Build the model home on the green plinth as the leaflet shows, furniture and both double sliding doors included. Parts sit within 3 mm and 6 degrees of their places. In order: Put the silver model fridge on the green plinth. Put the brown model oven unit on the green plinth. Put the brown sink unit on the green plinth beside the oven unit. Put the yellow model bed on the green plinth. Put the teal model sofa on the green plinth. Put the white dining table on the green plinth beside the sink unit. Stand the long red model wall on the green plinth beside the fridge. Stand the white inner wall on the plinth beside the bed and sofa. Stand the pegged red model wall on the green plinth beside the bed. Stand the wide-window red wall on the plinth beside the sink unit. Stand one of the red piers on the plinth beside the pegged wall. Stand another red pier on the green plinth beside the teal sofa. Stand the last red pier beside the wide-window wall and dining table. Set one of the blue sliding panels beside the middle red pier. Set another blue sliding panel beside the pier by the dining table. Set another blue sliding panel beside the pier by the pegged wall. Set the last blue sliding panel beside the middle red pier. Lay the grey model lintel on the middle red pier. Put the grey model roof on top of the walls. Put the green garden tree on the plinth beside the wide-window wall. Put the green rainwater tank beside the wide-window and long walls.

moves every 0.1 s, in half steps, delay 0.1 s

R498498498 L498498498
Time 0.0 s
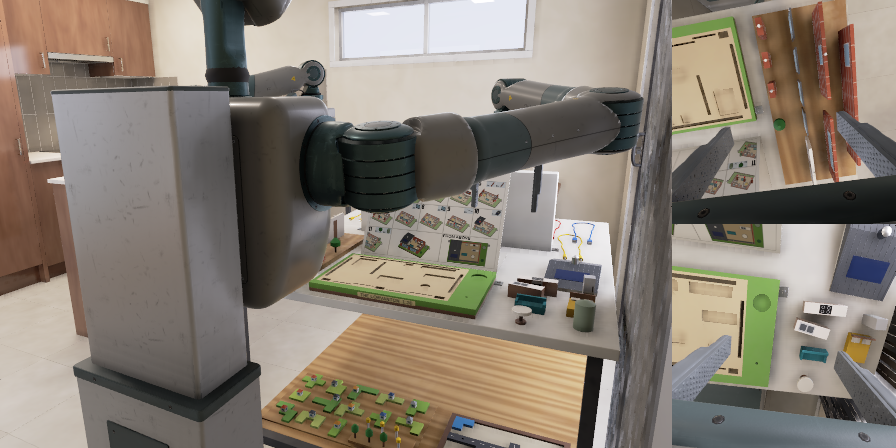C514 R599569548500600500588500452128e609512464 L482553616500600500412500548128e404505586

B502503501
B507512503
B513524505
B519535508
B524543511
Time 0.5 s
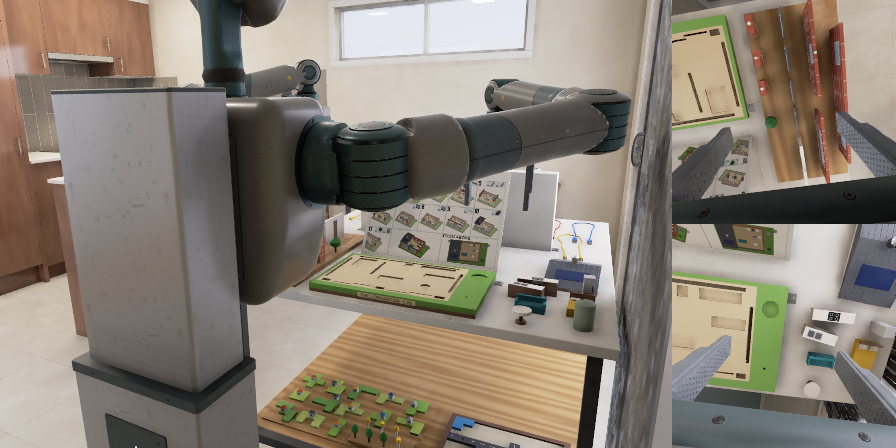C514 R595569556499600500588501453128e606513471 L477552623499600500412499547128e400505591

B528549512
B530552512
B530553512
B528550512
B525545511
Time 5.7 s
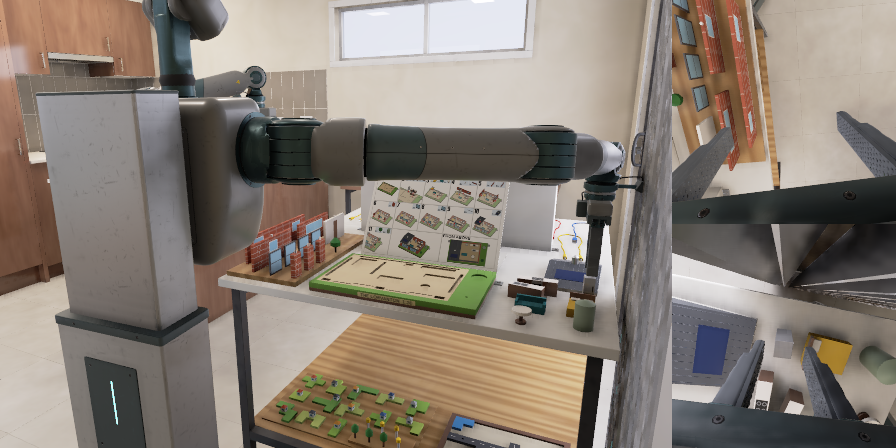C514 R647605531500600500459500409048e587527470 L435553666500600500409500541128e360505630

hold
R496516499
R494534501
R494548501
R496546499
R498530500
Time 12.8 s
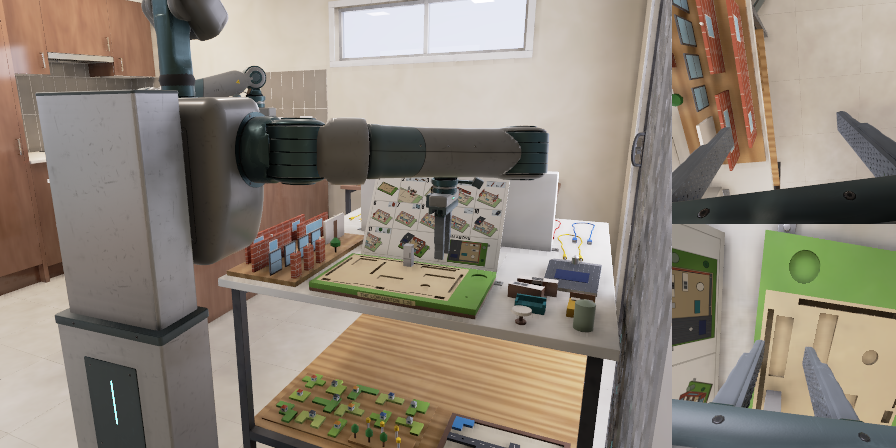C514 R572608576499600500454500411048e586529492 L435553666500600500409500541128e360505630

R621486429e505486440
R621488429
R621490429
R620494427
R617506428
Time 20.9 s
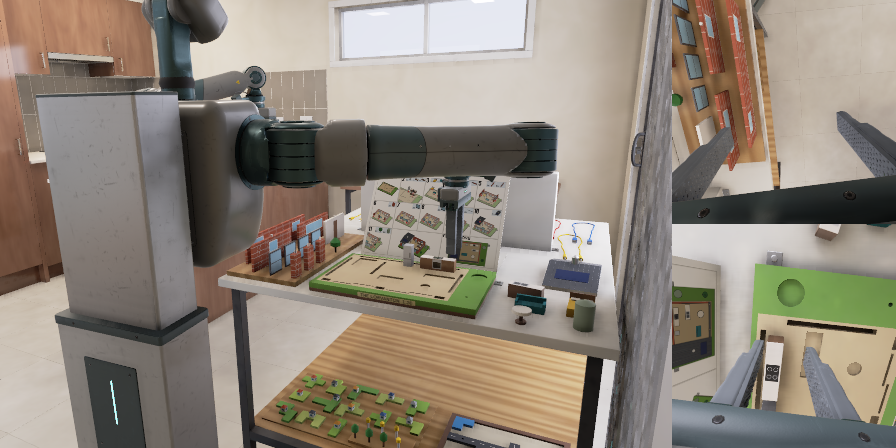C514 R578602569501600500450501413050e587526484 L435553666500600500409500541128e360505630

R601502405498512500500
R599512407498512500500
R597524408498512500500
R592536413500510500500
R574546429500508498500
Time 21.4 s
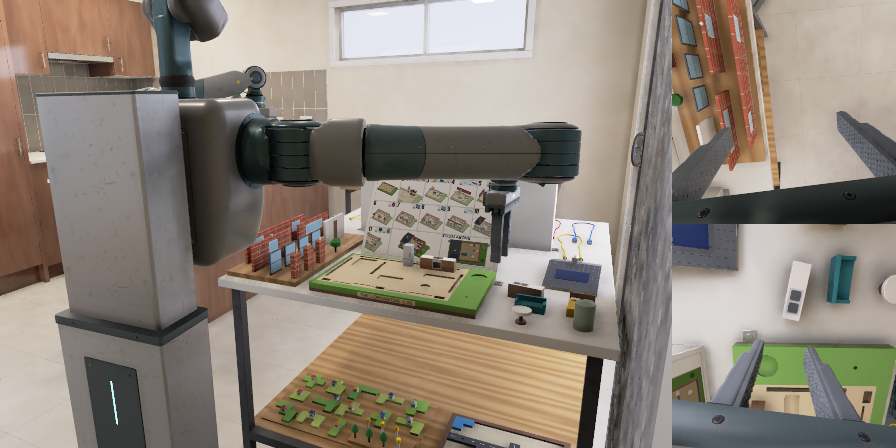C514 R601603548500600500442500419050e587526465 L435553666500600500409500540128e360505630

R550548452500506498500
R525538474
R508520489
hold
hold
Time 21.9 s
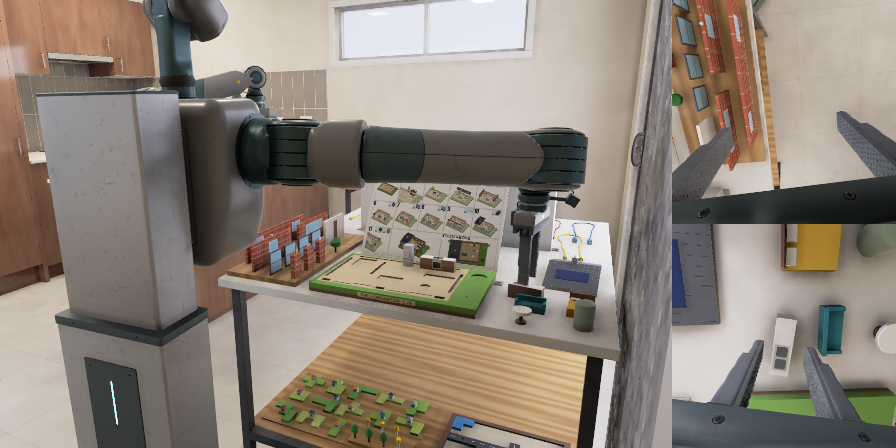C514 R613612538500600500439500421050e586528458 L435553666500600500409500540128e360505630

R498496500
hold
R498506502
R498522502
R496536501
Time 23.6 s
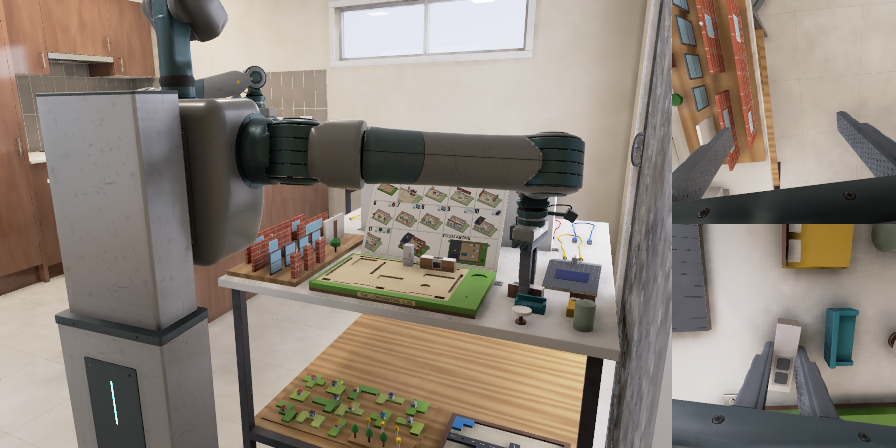C514 R613621539500600500439500421025e586530461 L435553666500600500409500540128e360505630

R464438516500496500490e502482502
R431430534500492500500e502482511
R401438551500488500500e505484527
R383452561500488500500
R376466564500488502500
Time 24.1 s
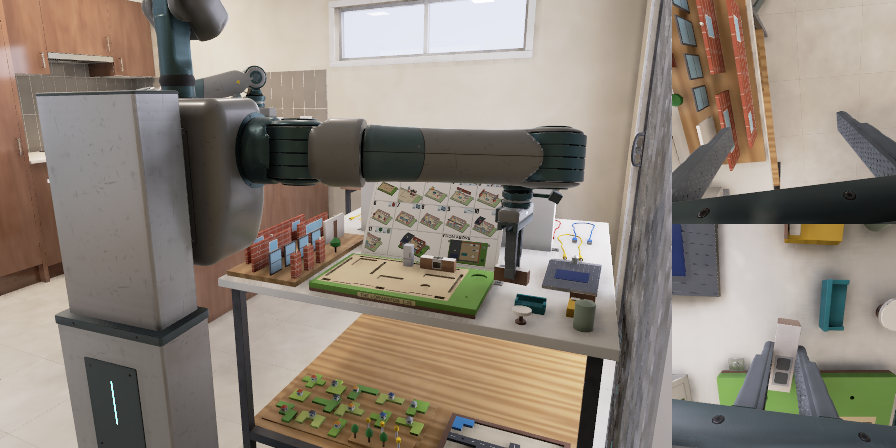C514 R602609544500600500442501419025e586527461 L435553666500600500409500541128e360505630

R372480565500486502500
R372494563500486502500
R374510562500486500500e503508582
R394524553500488500500e501506580
R428538535e497512560
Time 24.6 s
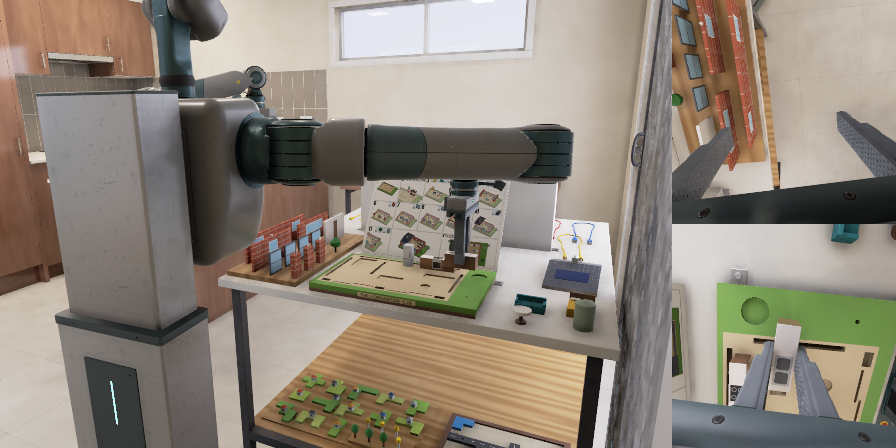C514 R574606559500600500451500413025e587527475 L435553666500600500409500541128e360505630

R462534517
R483520505
hold
hold
hold
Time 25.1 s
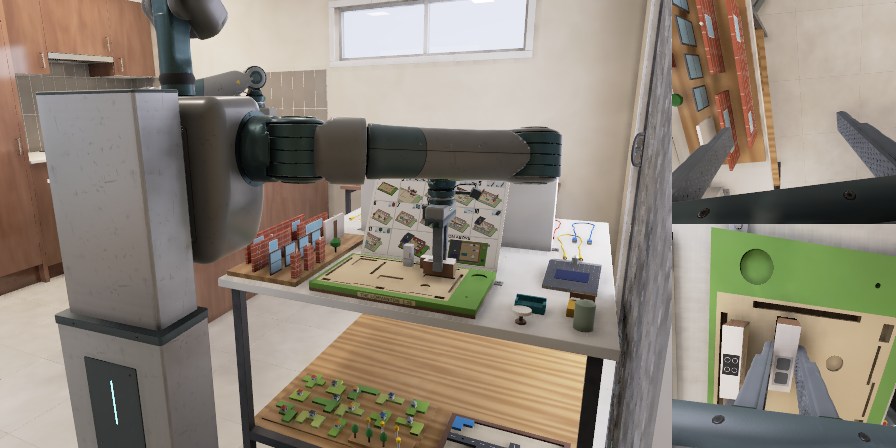C514 R565612563500600500453500411025e587529483 L435553666500600500409500541128e360505630

R498502500
R498508500
R498512500
R498512500
R498510500
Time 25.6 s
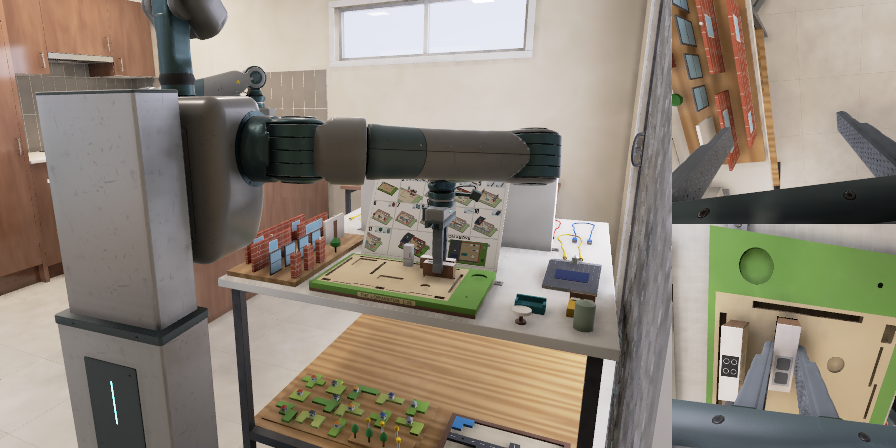C514 R565614563500600500453500411025e587530483 L435553666500600500409500540128e360505630

R498508498
R498506498
hold
hold
R498500498500500500540
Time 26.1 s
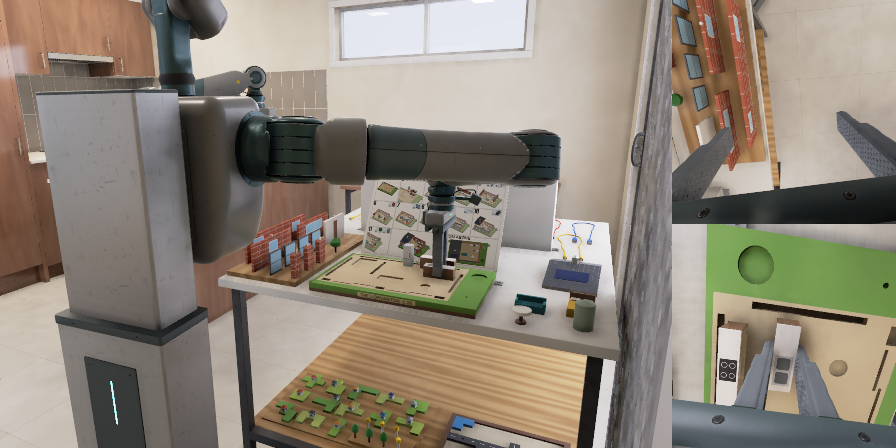C514 R565616564500600500454500411025e587531483 L435553666500600500409500541128e360505630

R498500498500500500540
R498498498500500500535
hold
hold
hold
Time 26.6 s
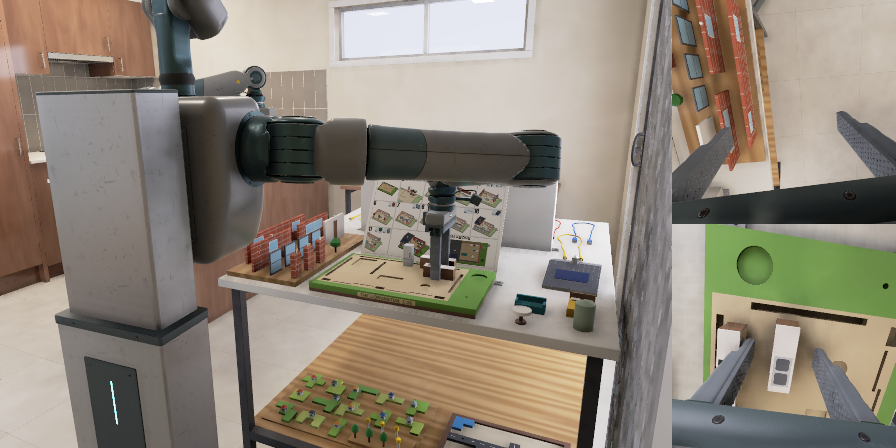C514 R565616563500600500454500411071e587531483 L435553666500600500409500541128e360505630

R498494500
R498472500
R500448498
R514426488
R533420474
R566434451500502500500
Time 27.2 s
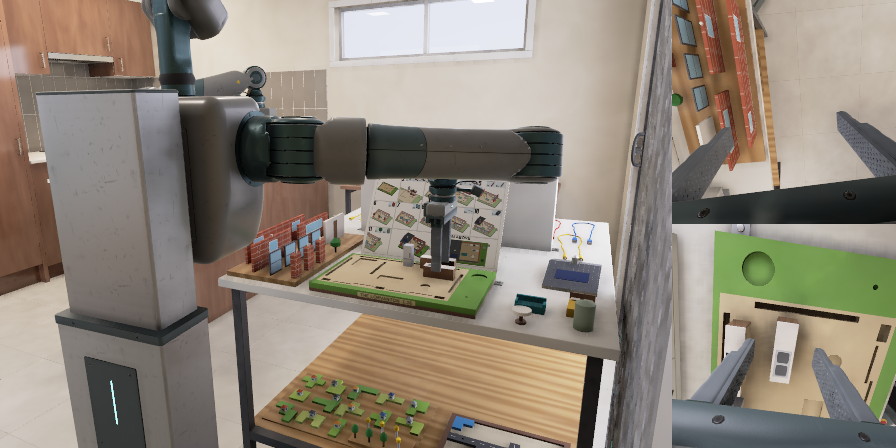C514 R566609563500600500454500411071e587528481 L435553666500600500409500541128e360505630

R592454434
R610474421
R617486418500502500500
R618494416
R618500416
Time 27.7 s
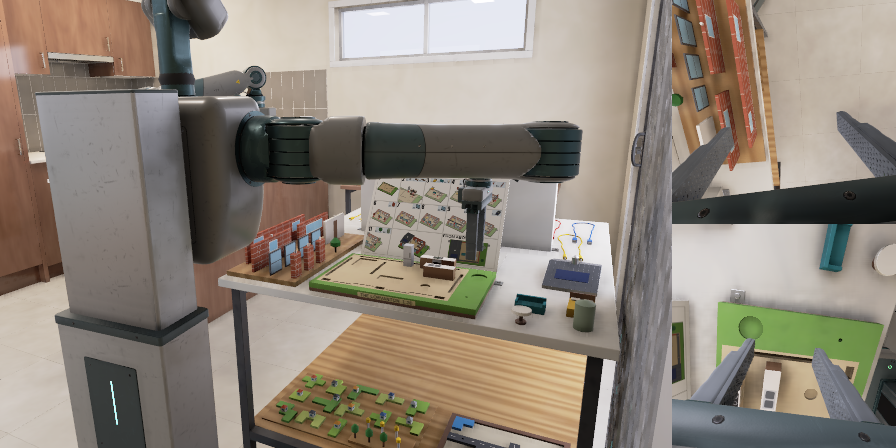C514 R586599549500600500453500412071e587525464 L435553666500600500409500541128e360505630

R618506416498502498500
R618512416498504498500
R618516416
R615522418500502498500
R610532421500502498500
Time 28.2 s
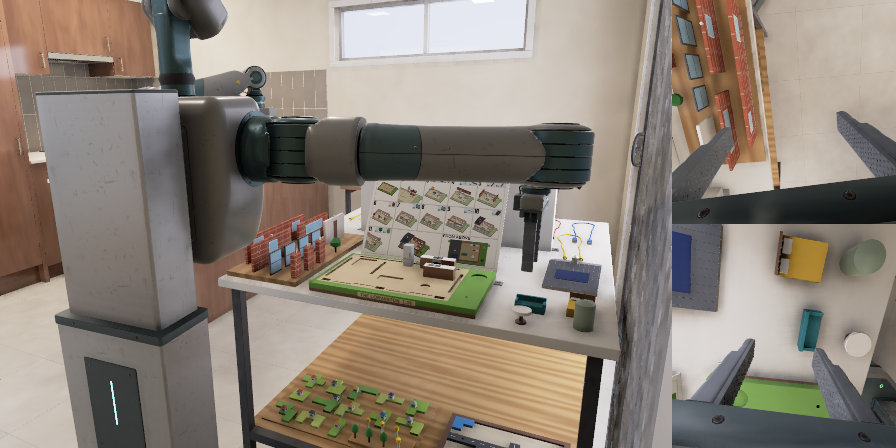C514 R614601530499600500451499413071e584525451 L435553666500600500409500540128e360505630

R601540429
R577544447500502498500
R549542465
R521528484
hold
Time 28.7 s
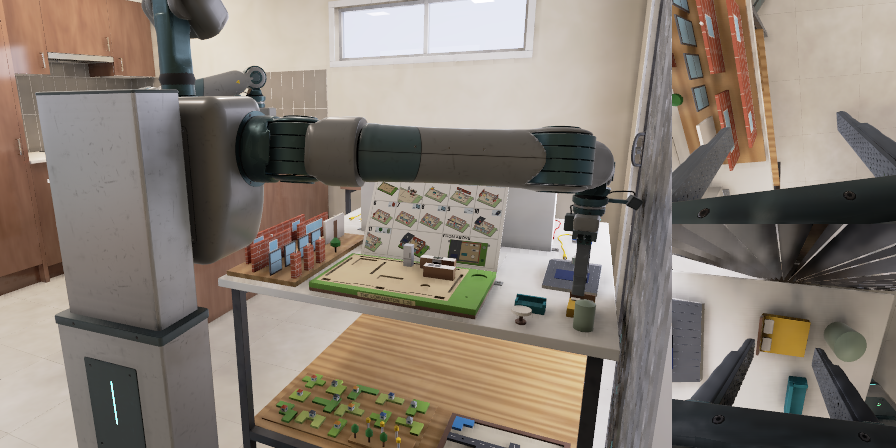C514 R635610516499600500450500413071e584527449 L435553666500600500409500541128e360505630

hold
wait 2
R498498500
hold
R498498502
hold
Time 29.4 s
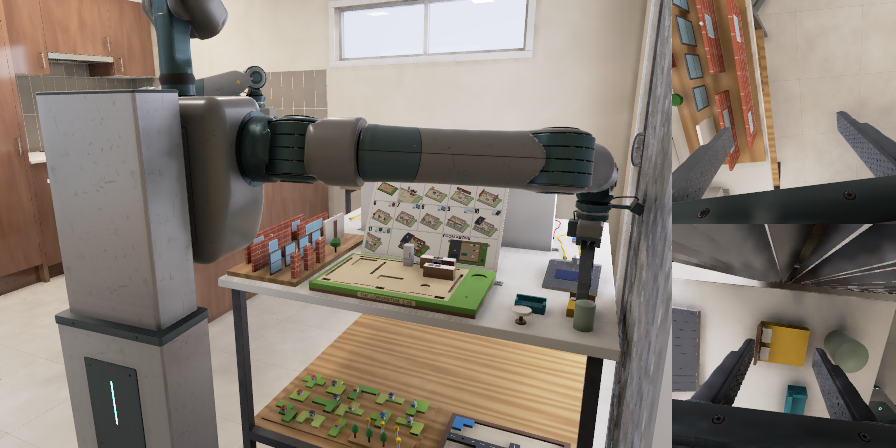C514 R636612515500600500450500413071e584527449 L435553666500600500409500541128e360505630

hold
hold
R496496499500500500511
hold
hold
hold
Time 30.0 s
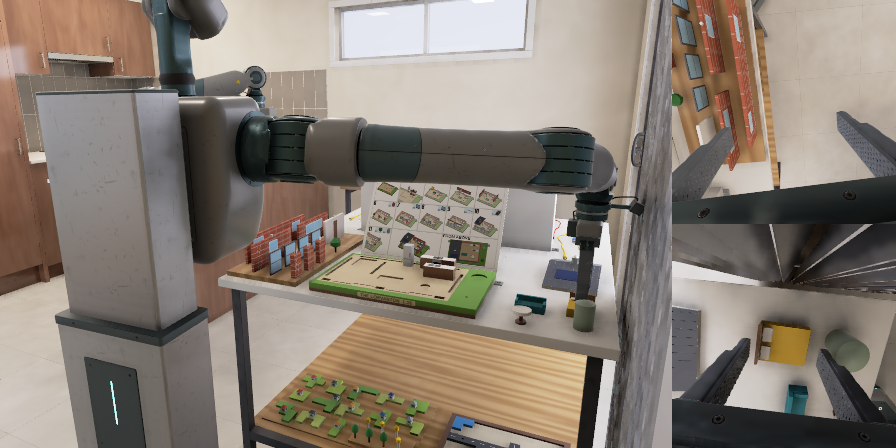C514 R636612516500600500450500413082e584527450 L435553666500600500409500541128e360505630

R498500500
R498516502
R497536504
R498548502
R498548500
R498530498
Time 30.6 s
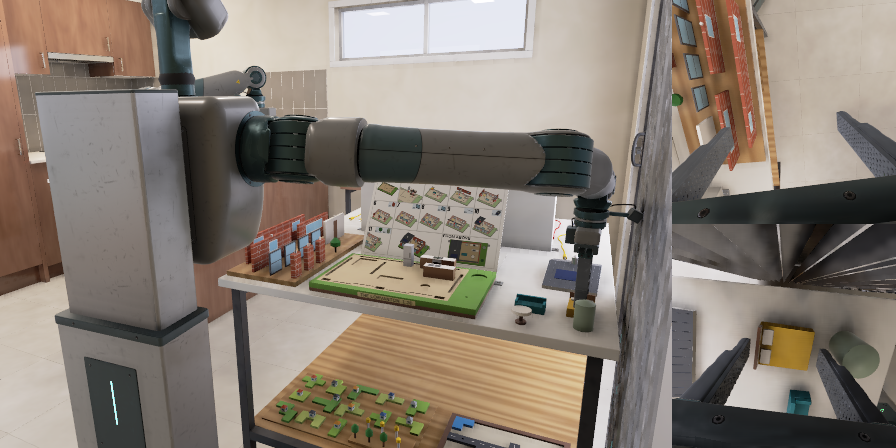C514 R636618516499600500450500413082e584529451 L435553666500600500409500540128e360505630

R498512500500500498500
hold
hold
hold
R498498500500500500481
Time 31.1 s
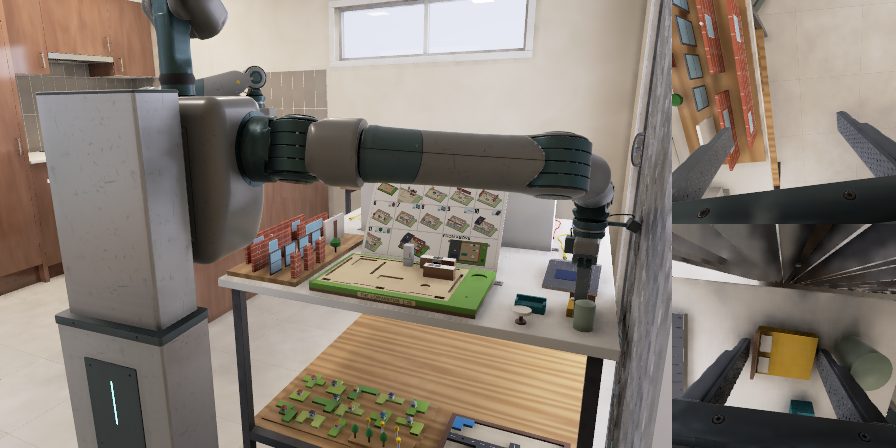C514 R636622516500600500450500413082e584530452 L435553666500600500409500541128e360505630

hold
hold
hold
R496482499
R496458499500500500490
R480434510
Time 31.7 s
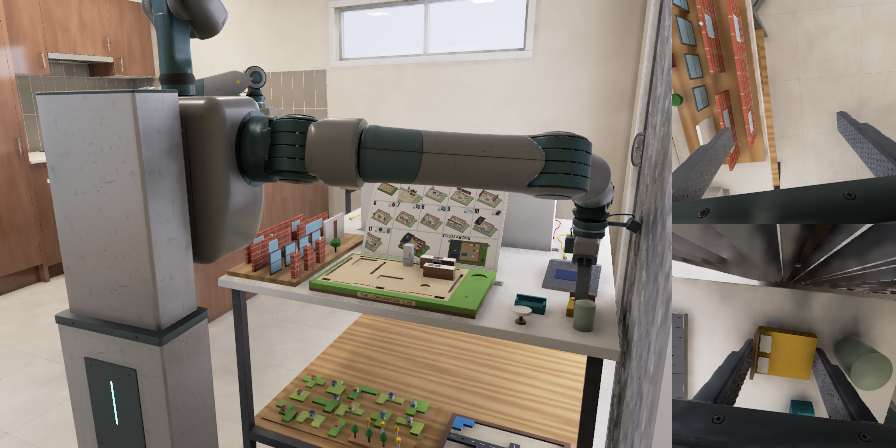C514 R636622516500600500450500413069e584530452 L435553666500600500409500540128e360505630

R449422533
R416428555
R395438572
R384452578500498502500
R379458581
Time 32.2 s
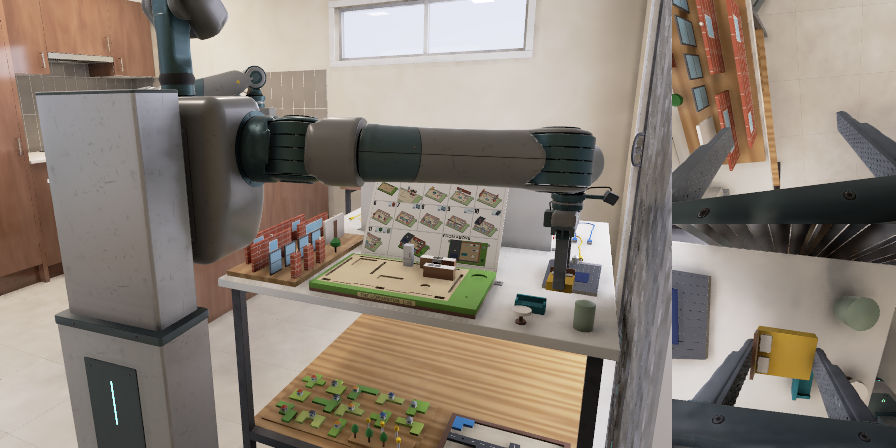C514 R623607525501600500450500414069e584527450 L435553666500600500409500540128e360505630

R377464583
R376468585e512498555
R374472584500498500500e512498565
R374476584e512498578
R374480584
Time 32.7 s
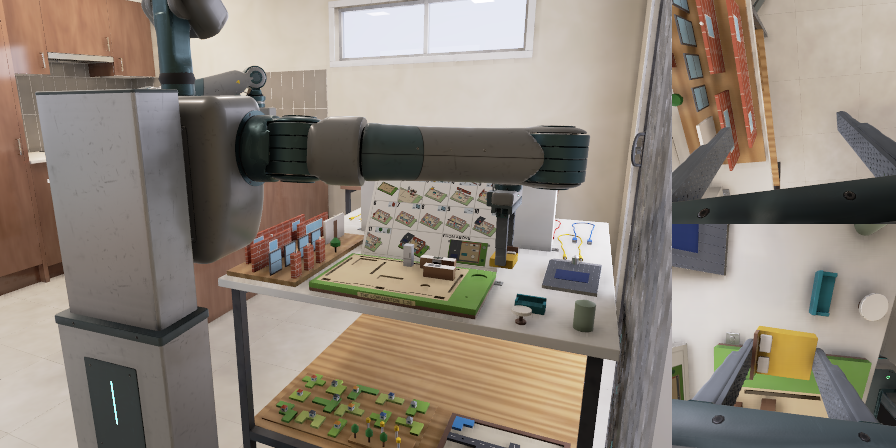C514 R596599544501600500451500413069e586526459 L435553666500600500409500541128e360505630

R376482585500498502500
R376484585
R374488584502498502500
R374490584e492504619
R374494584e487502622
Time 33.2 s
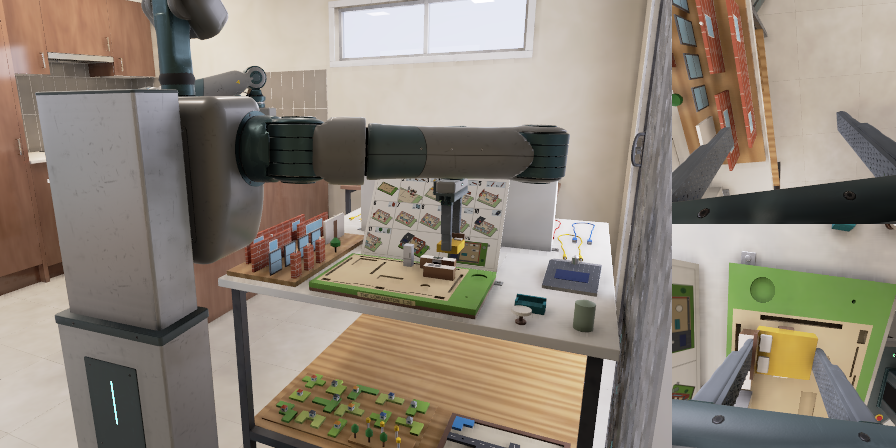C514 R568596563500600500452500412069e587528480 L435553666500600500409500541128e360505630

R374500584500498500500e480506628
R374508584e471514633
R376512585e463514633
R377522583502498500500e456520628
R384540578e448526623
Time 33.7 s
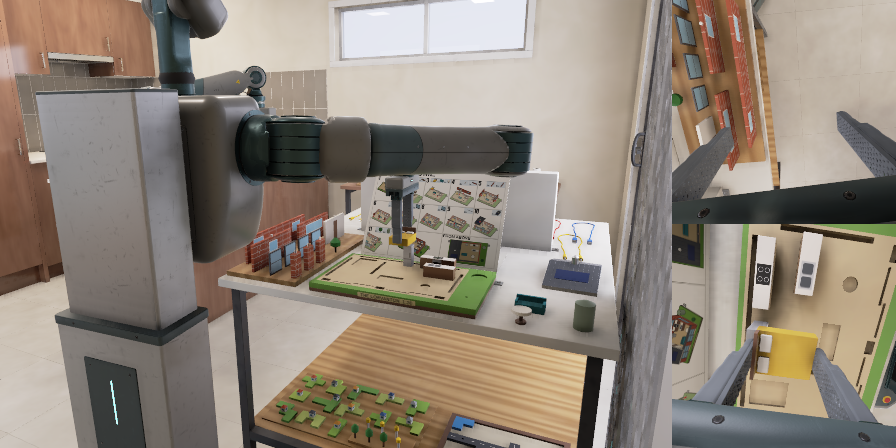C514 R540597583501600499453500412069e582529509 L435553666500600500409500541128e360505630

R391558571
R417570554
R447568533
R477552514
R493526503
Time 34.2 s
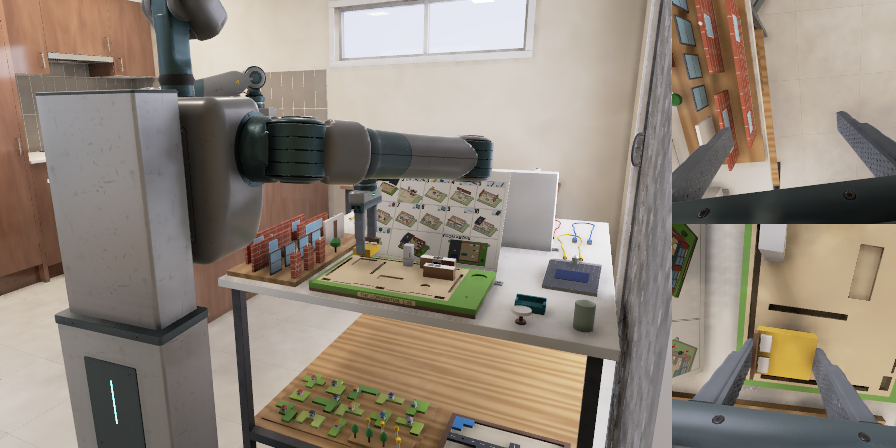C514 R518610597501600499453500412069e571537531 L435553667500600500409500541128e360505630

hold
R500500498
hold
hold
hold
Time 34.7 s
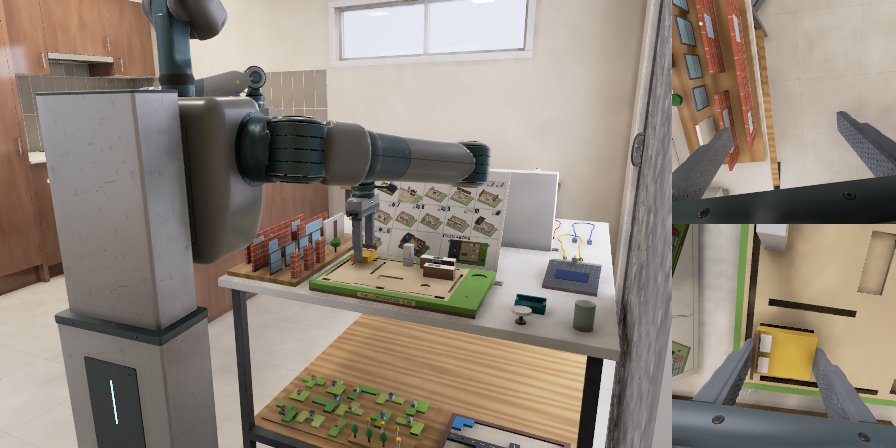C514 R517614598500600500453500412069e570539532 L435553666500600500409500540128e360505630

hold
R501496496
hold
hold
R500498498
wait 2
R498504498500498500500
R498508498
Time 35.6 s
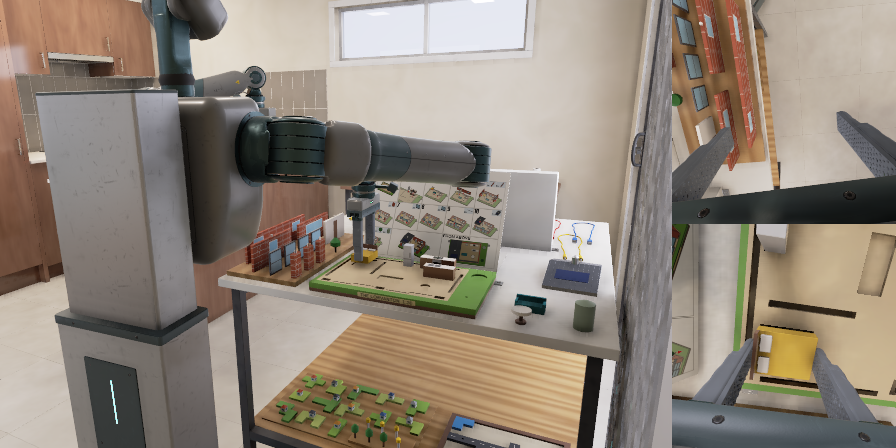C514 R518614598500600500453500412069e571539531 L435553666500600500409500541128e360505630

R498512498
R500512498
R500512498
R498510498
R498506498
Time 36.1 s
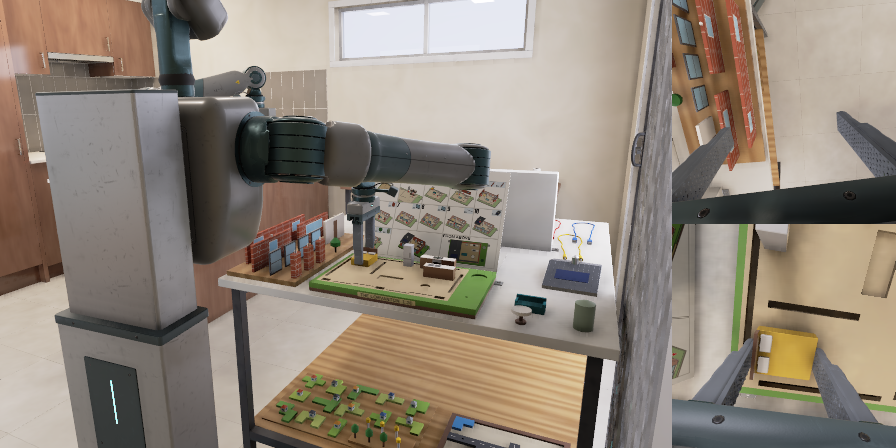C514 R518616598500600500454500411069e570540531 L435553666500600500409500541128e360505630

hold
hold
R500498498500500500513
hold
hold
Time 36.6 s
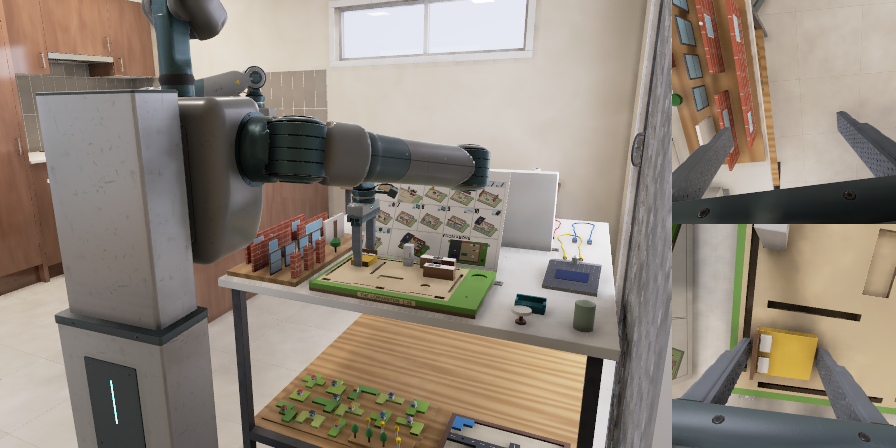C514 R518617597500600500454500411082e570541531 L435553666500600500409500541128e360505630

hold
R498494498
R498474498
R500450498
R510430490
R524422478
R552432453
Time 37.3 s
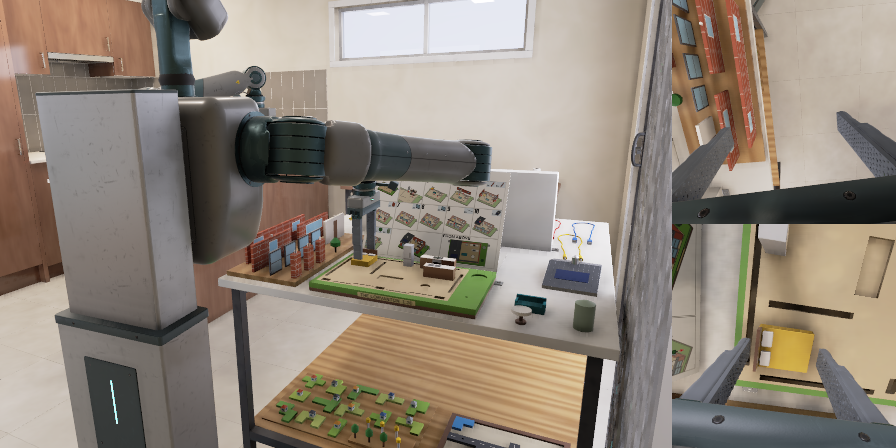C514 R518610597500600500454500411082e571537531 L435553666500600500409500541128e360505630

R580448430
R600466413498502500500e552476388
R605476406e547480379
R605484406e539484377
R605488408500502500500e532486376
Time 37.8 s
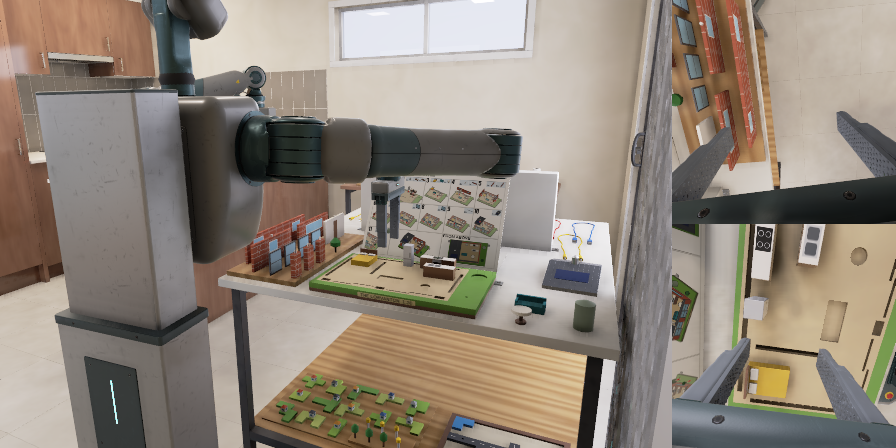C514 R536599582500600500453500412082e581530510 L435553666500600500409500541128e360505630

R607492408
R607496406
R605498406
R605500408
R605504408
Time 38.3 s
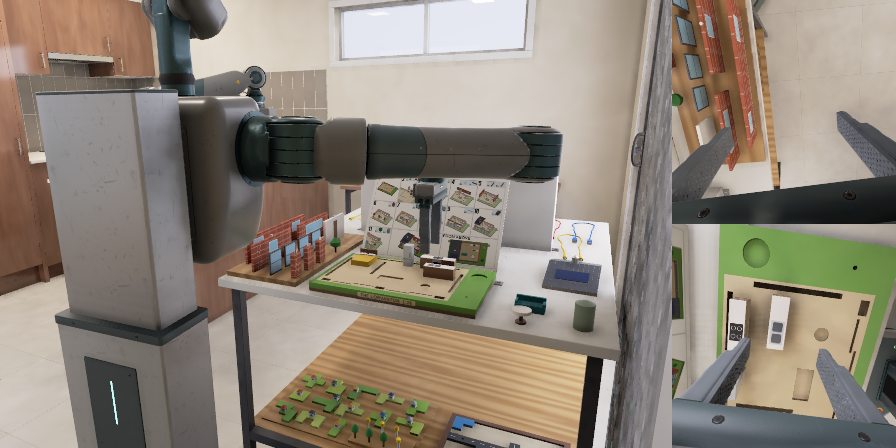C514 R561598561500600500453500412082e587528480 L435553666500600500409500540128e360505630

R605506408498502500500
R605510408
R605514408
R604520410500502498500
R603526409
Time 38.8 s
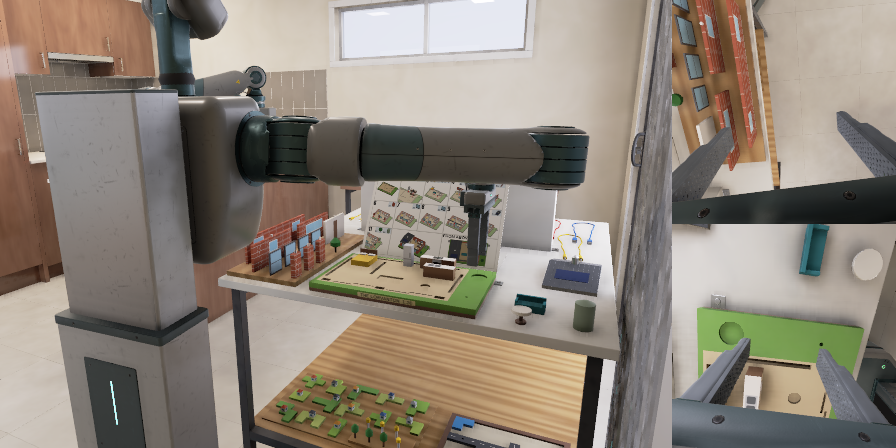C514 R588601539499600500452499412082e584526452 L435553666500600500409500540128e360505630

R597534415
R588544421
R566548443
R539546465
R515530485
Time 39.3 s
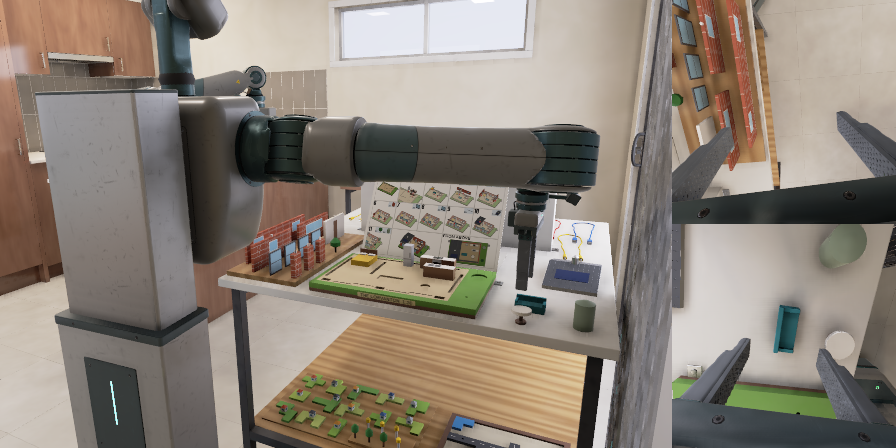C514 R607609523499600500451500413082e582526443 L435553666500600500409500540128e360505630

hold
R498500498
hold
hold
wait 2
R496496501
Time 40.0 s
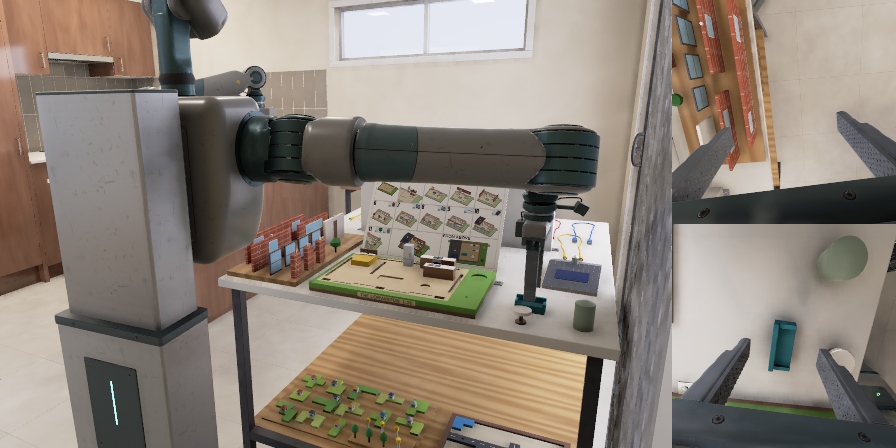C514 R609613521500600500451500413082e582526442 L435553666500600500409500541128e360505630

hold
hold
hold
R496498499500500500472
hold
hold
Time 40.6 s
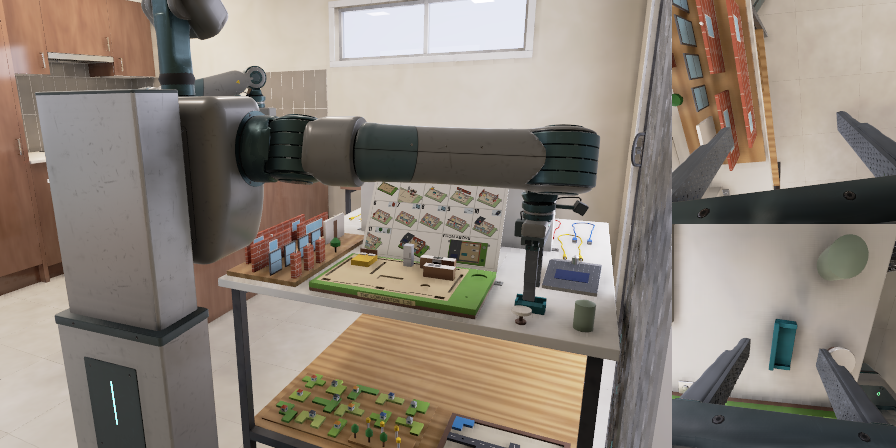C514 R609613521500600500451500413074e582526442 L435553666500600500409500541128e360505630

hold
R498500500
R498514500
R498532502500498500500
R498544502
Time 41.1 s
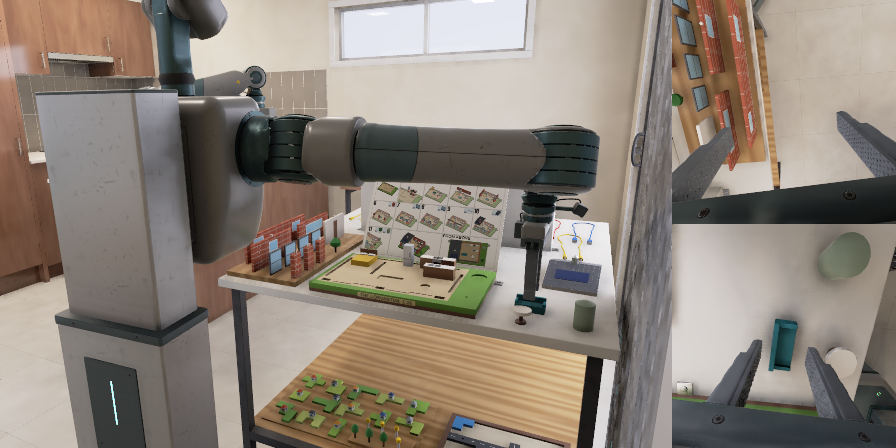C514 R609615521500600500451500413054e582526443 L435553666500600500409500541128e360505630

R498542502
R498528500
hold
hold
hold
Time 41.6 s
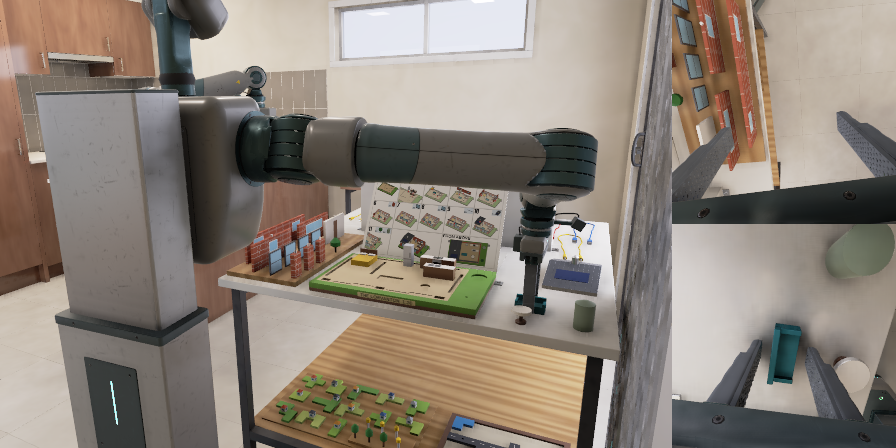C514 R609622522500600500452500412054e583528445 L435553666500600500409500541128e360505630

R498498498500500500469
hold
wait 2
R496494499
R491474502
R482452509500500498490
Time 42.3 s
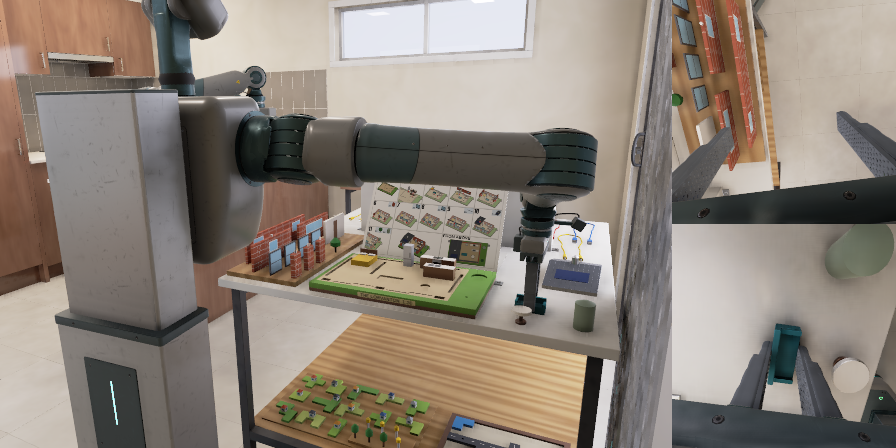C514 R609622521500600500452499412029e582528444 L435553666500600500409500540128e360505630

R452440526
R421438542
R396450556
R387460562e514502543
R382470563500498502500e516504556
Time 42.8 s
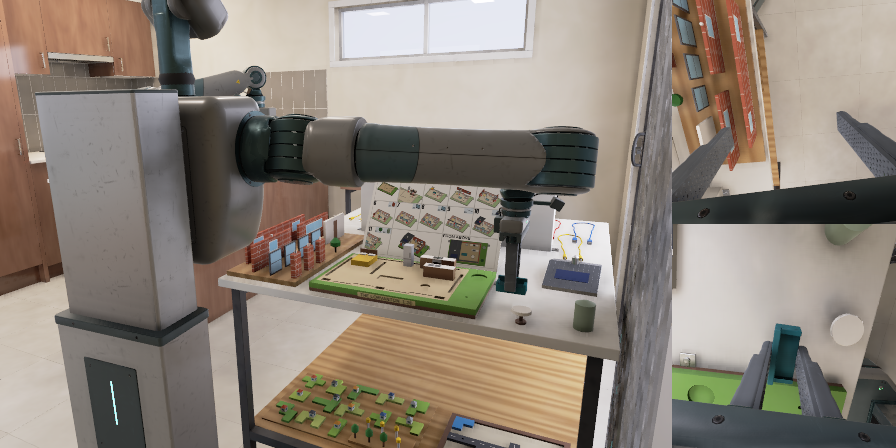C514 R597611528501600500452500412029e583527445 L435553666500600500409500540128e360505630

R382476565e518500566
R380482565e516506576
R380484565
R378490565
R378494565
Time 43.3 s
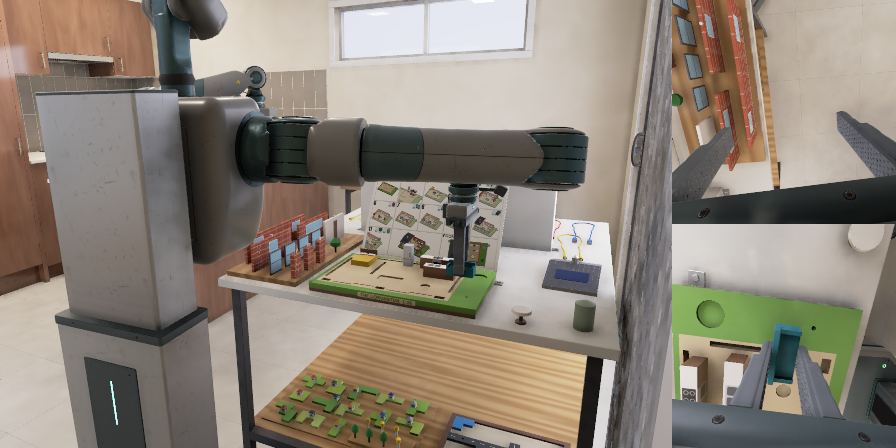C514 R567606544501600500453500412029e587528464 L435553666500600500409500541128e360505630

R380500565
R380506565
R385516562502498500500
R394526555e487524614
R421534542
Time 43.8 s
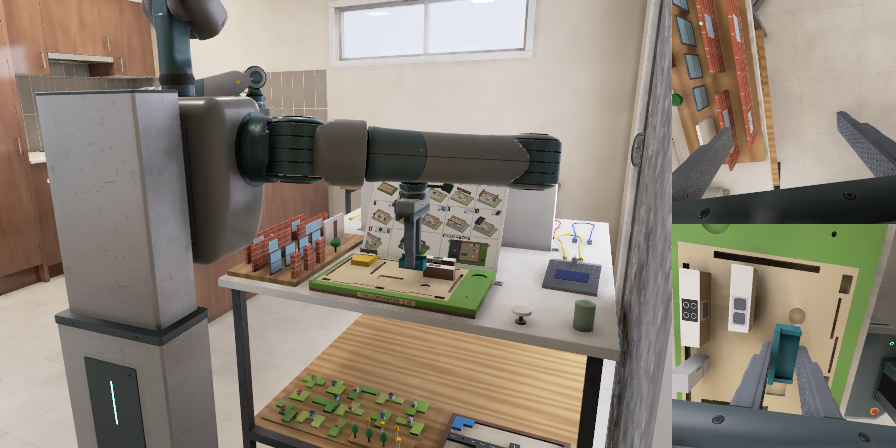C514 R543607558501600500453500412029e587532485 L435553666500600500409500541128e360505630

R449536525
R476526510
hold
hold
hold
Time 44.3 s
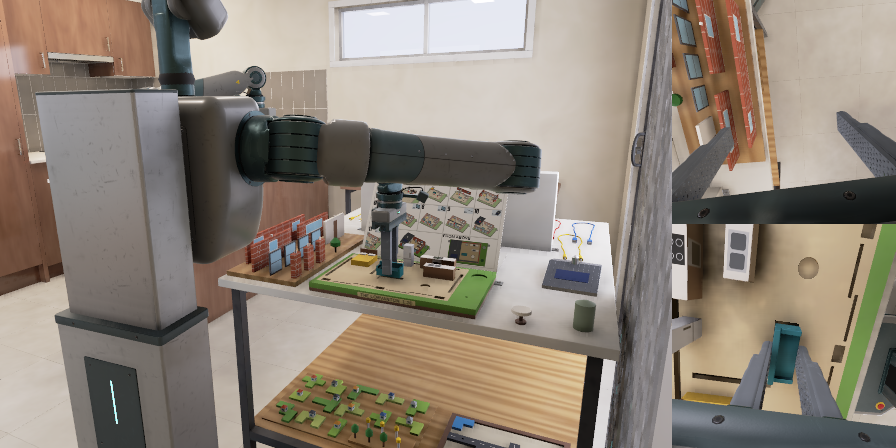C514 R532614564500600500454500411029e584537497 L435553666500600500409500541128e360505630

hold
hold
hold
R500498498
hold
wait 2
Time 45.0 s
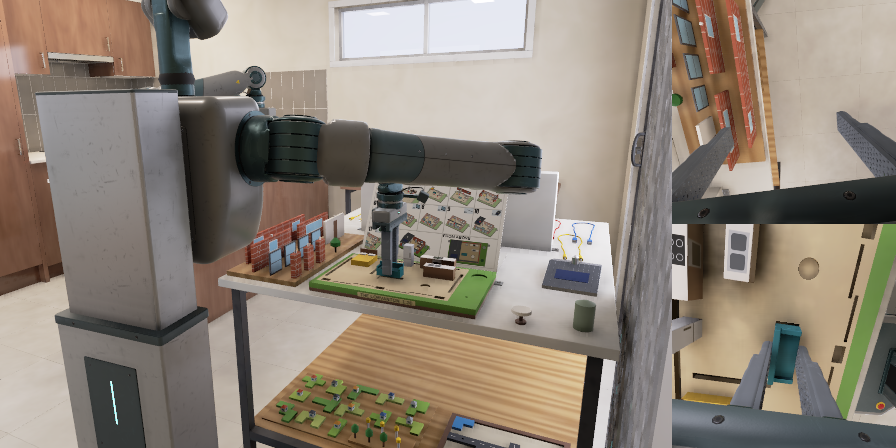C514 R532614564500600500454500411029e584536497 L435553666500600500409500540128e360505630

R500504498
R500508498
R500512498
R498512498
R498512498
R498510500
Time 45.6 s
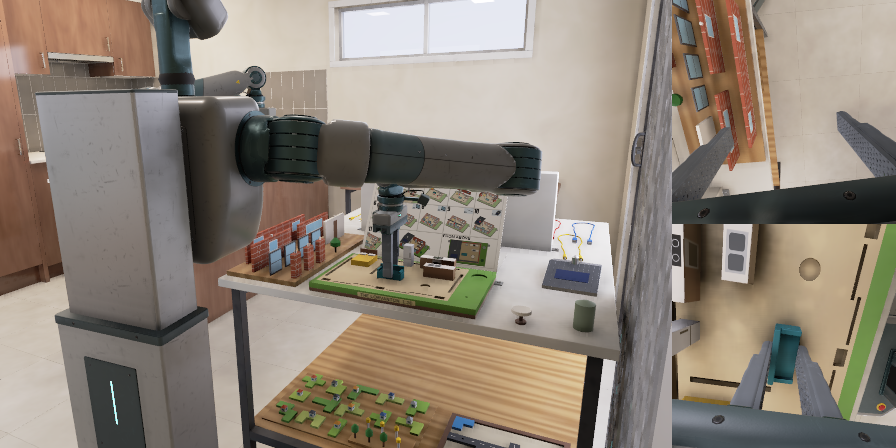C514 R533616564500600500454500411029e584537497 L435553666500600500409500541128e360505630

hold
R500506498
hold
hold
R500500498498500500525
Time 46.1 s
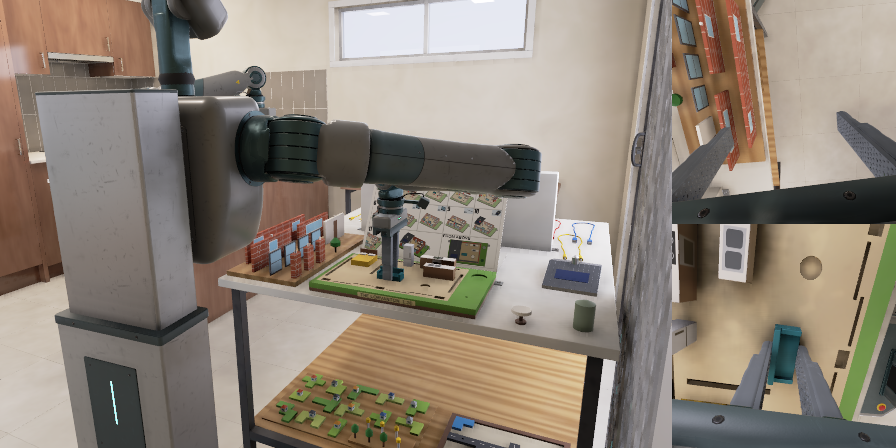C514 R532617564500600500454500411029e584538497 L435553666500600500409500541128e360505630

hold
hold
hold
R498484500
R498460500
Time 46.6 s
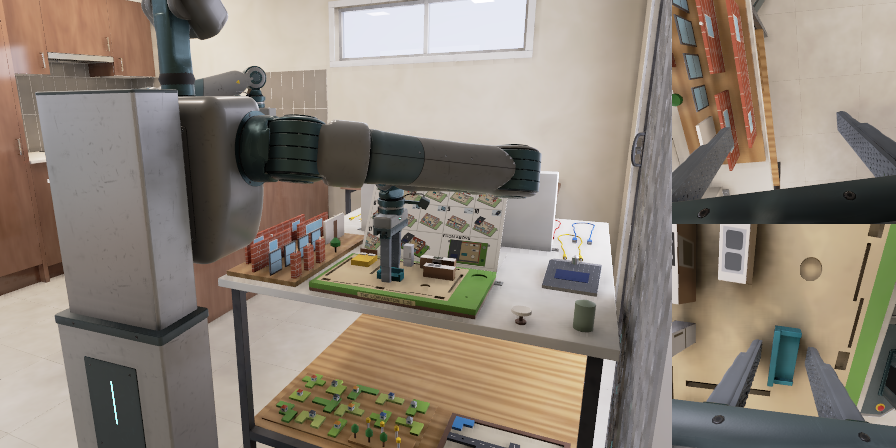C514 R533618564500600500454500411054e584538497 L435553666500600500409500541128e360505630

R495434507
R490416519
R480408541e492458551
R471406566500500500500e483454578
R468422575
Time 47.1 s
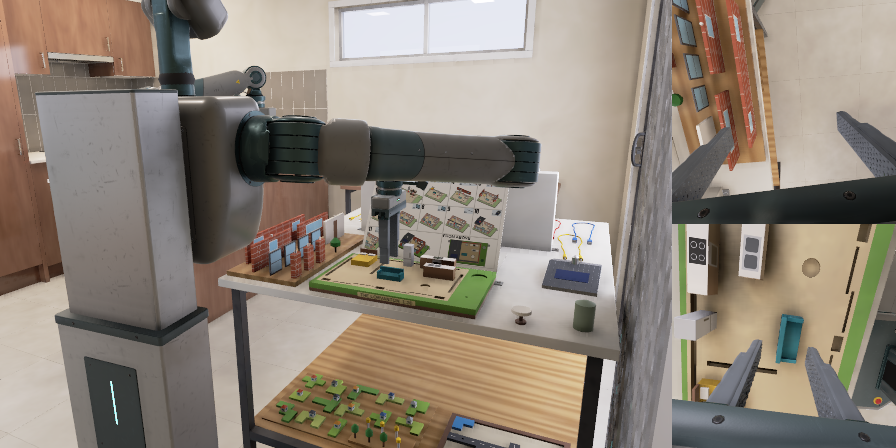C514 R531604567500600500454500411054e584532501 L435553666500600500409500541128e360505630

R471448566
R479472545
hold
hold
hold
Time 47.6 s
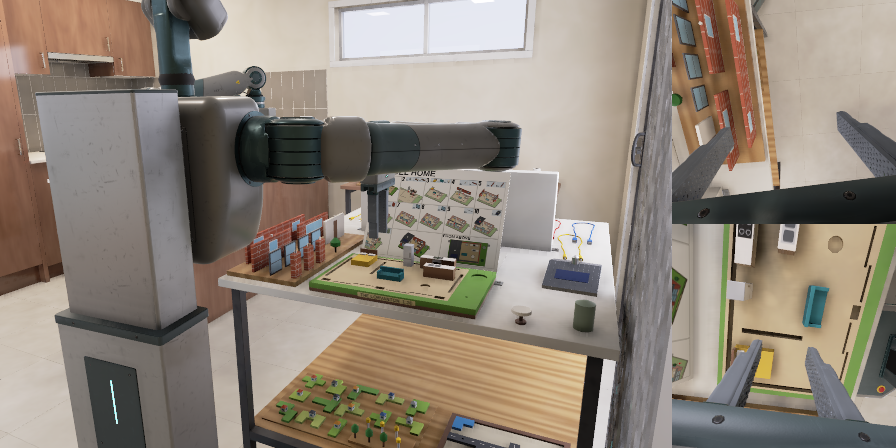C514 R526593580500600499454499411054e580527515 L435553666500600500409500541128e360505630

hold
hold
hold
B500500499
B498499493
B495497482
